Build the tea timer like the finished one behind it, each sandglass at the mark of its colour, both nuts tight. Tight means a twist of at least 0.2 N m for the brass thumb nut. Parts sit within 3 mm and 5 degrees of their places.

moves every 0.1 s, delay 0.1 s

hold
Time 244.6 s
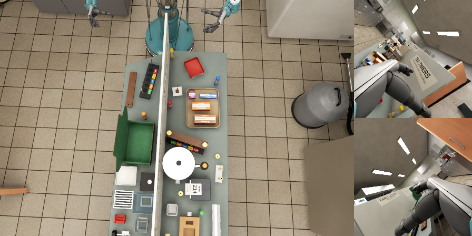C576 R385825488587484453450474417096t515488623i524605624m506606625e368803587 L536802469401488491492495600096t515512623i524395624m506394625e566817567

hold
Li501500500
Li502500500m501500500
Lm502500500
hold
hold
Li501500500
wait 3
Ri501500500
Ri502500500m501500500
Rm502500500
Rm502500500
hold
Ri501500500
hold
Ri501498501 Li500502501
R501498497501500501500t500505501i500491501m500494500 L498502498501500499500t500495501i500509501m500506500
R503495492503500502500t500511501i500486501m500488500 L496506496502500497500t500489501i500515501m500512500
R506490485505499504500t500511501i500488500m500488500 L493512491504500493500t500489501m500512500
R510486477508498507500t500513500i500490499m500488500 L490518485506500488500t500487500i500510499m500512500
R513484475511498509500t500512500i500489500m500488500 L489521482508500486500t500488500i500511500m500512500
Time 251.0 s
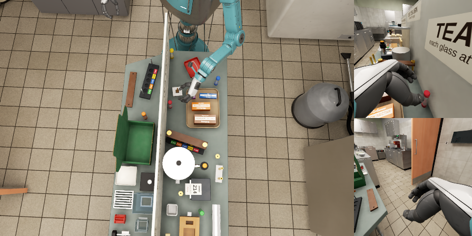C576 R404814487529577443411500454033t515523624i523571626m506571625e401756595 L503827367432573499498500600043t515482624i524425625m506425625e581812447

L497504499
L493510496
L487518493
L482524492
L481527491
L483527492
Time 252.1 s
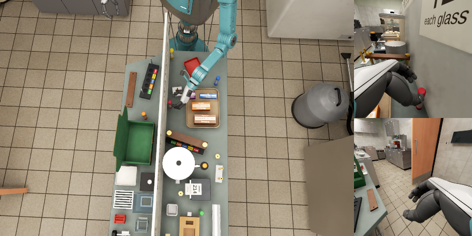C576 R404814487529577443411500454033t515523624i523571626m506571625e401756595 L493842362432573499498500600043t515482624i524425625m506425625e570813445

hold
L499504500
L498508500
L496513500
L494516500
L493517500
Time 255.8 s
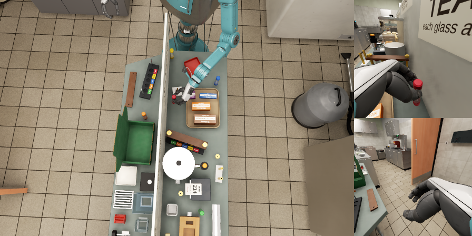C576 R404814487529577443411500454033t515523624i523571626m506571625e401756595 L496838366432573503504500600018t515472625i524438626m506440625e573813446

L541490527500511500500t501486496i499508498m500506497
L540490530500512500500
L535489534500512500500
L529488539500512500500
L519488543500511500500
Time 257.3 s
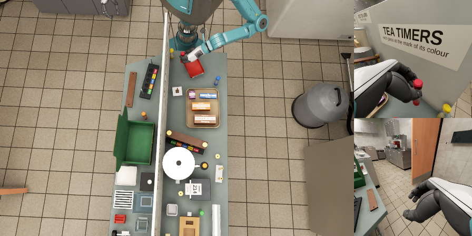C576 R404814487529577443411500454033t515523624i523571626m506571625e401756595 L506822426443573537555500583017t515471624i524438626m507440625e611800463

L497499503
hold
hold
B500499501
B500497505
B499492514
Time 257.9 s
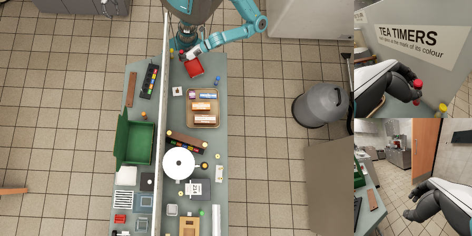C576 R404814487529577443411500454033t515523624i523571626m506571625e401756595 L505822427444573538557500582017t515471624i524438626m507440625e610801462

Lt502486496 B499486525
B499480535
B499474544
B499470552
B500466560
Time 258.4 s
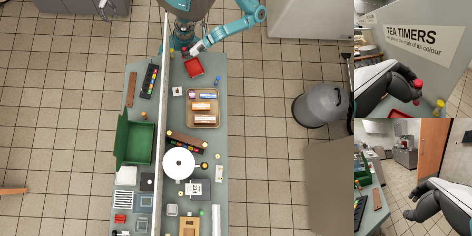C576 R402814480536577447417500444033t515523624i523571626m506571625e388756588 L510822433440573531546500589017t515471624i524438626m507440625e609801478

B500462566
B500459571
B500457575
B500455578
B500454580
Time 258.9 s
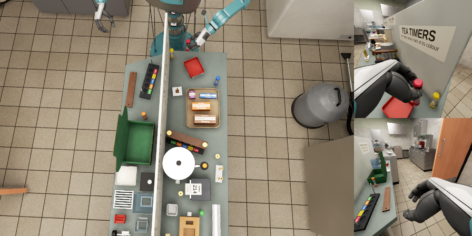C576 R400814463549577458435500424033t515523624i523571626m506571625e359756564 L516822446434573514521500598017t515471624i524438626m507440625e601801514

B500455580
B500456579
B500457576
B500459572
L500500500 B499462566
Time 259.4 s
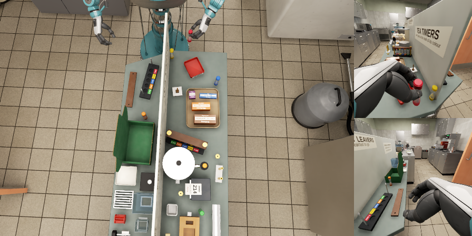C576 R403814444559577475461500408033t515523624i523571626m506571625e334756529 L520822463432573494491500600017t515471624i524438626m507440625e580801553

B499465560
B499470553
B500475544
B500480535
B499485526
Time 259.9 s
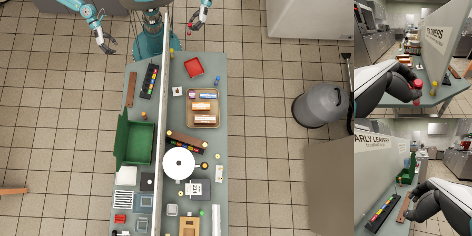C576 R408814432563577487480500402033t515523624i523571626m506571625e323756499 L519822474435573480471500596017t515471624i524438626m507440625e558801576

B499491516
B499496506
B499494504
B498486508
B496474515
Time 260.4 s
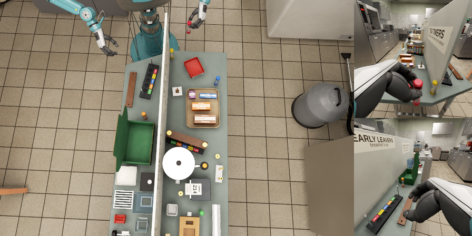C576 R409814430563577490485500401033t515523624i523571626m506571625e321756491 L518822477436573477467500594017t515471624i524438626m507440625e551801582

L497499500500500500500 B494463521
B493455526
B492448530
B491442533
B491437536
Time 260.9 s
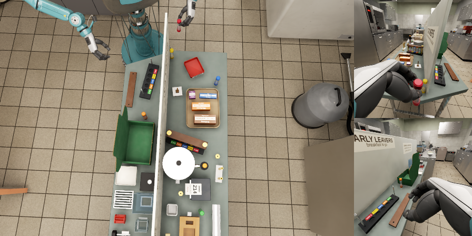C576 R397814424564577496494500400033t515523624i523571626m506571625e305756478 L500822480438573472458500591017t515471624i524438626m507440625e527800587

B491435538
B491434539
B491434538
Lt503486496i498509497m499505498 B491436537
B492441535
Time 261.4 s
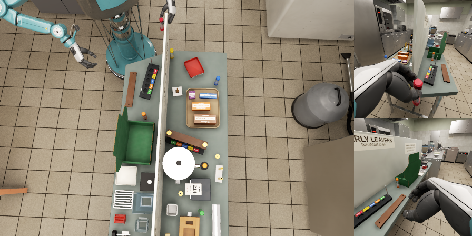C576 R379814412564577505508500400033t515523624i523571626m506571625e281756453 L473822482443573463446500584017t515471624i524438626m507440625e485800592

B492447531
B493453527
B494461523
B496470518
B497481511
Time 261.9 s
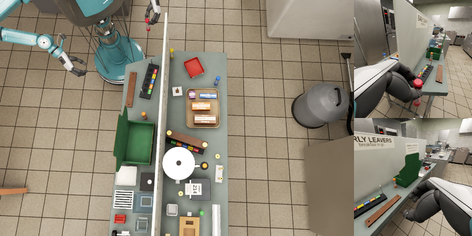C576 R367814401563577512519500402033t515523624i523571626m506571625e264756430 L453822481447573457437500578017t516471624i524438626m506441625e451800592

B498491505
B503495499
B513490493
B524480486
B533471481
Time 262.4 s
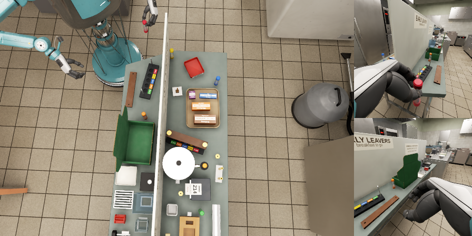C576 R364814396563577511519499402033t515523624i523571626m506571625e261756424 L451822477447573457437501578017t516471624i524438626m506441625e446800588

B540465477
Lt501486496 B544462475
B545461474
B542463476
B536469479
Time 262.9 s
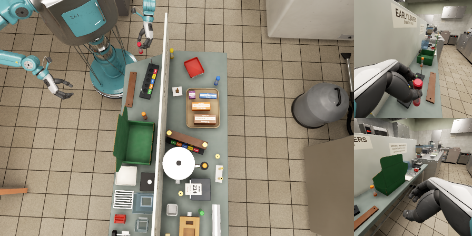C576 R350814365564577506510500400033t515523624i523571626m506571625e250756404 L443822438443573462444500583017t516471624i524438626m506440625e449800552

B527477484
B516486490
B506494496
hold
hold
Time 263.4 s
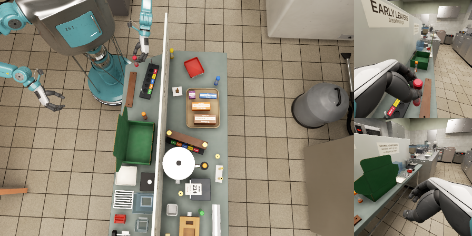C576 R342814352564577503506500400033t515523624i523571626m506571625e243756393 L438822420442573465448500585017t516471624i524438626m506440625e449800530

hold
hold
hold
hold
hold
L502503500500499500500
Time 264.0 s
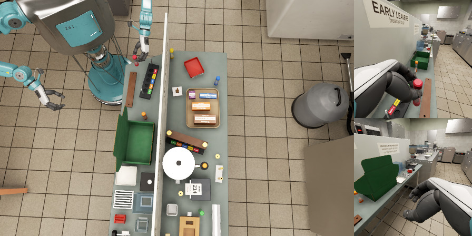C576 R342814352564577503506500400033t515523624i523571626m506571625e243756393 L438822421442573464448500585017t516471624i524438626m506440625e449800531

L505506501500497500500
L510512503501493500500
L515517503501490500500
L520524504501488500500
L523528504501486500500
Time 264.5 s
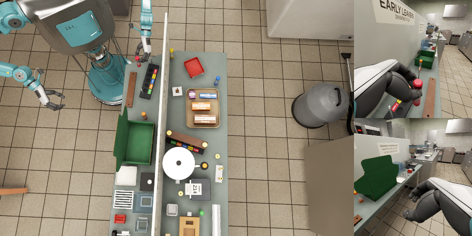C576 R342814352564577503506500400033t515523624i523571626m506571625e243756393 L442827422445574460441499581017t516471624i524438626m506440625e445802532

L523530505502485500500t500486496
L522529505502486499500
L518525504501489499500
L513520502501491500500
L508514501
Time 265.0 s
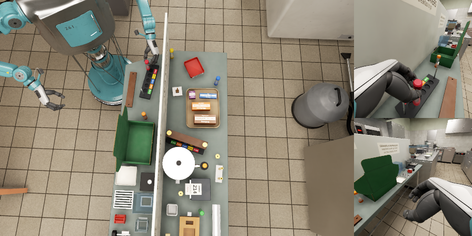C576 R342814352564577503506500400033t515523624i523571626m506571625e243756393 L454841423456575450424498565017t514471624i524438626m506440625e434807533

L504508500500498499500
L501504500500499499500
hold
hold
hold
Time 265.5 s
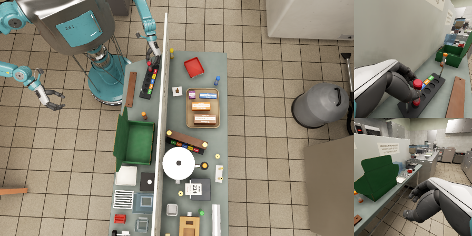C576 R342814352564577503506500400033t515523624i523571626m506571625e243756393 L456845423459575448420498560017t514471624i524438626m506440625e431809532

L501502501
L501504501501500500500
L501507501
L501508501501500499500t503486496
L500509501
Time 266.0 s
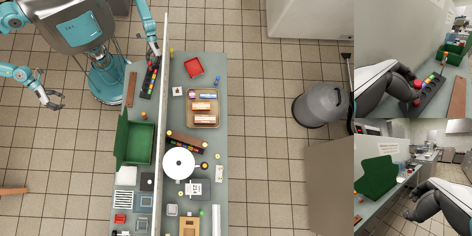C576 R342814352564577503506500400033t515523624i523571626m506571625e243756393 L457847424459576449420497560017t514471624i524438626m506440625e431809532

L500508500
L500507500
L500504500
L500502500
hold
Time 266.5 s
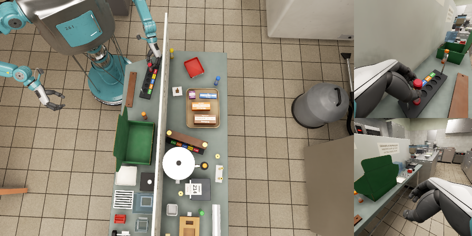C576 R342814352564577503506500400033t515523624i523571626m506571625e243756393 L457851424460576449420498560017t515471624i524438626m506440625e431809531

hold
L500500500t501493498i499505498m500502499
Lt499500500i500501500m500501500
Lt500501500i500499500m500499500
Lt500501500i500498500m500498500
Lt500501500i500497500m500497500
Lt500502500i500497500m500496500
